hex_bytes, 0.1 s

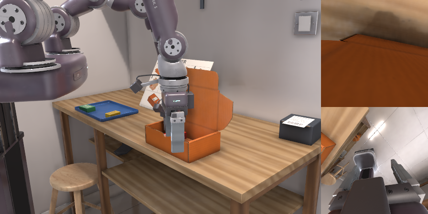R 26 265 671, -1 100 0, 10 0 -100, 94. L 36 407 1058, -1 100 0, 63 0 -78, 47. Base. Camera 428, -1 26 96, 100 3 0

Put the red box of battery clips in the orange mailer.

8008008008008008000008037F98078097F8800569800800800
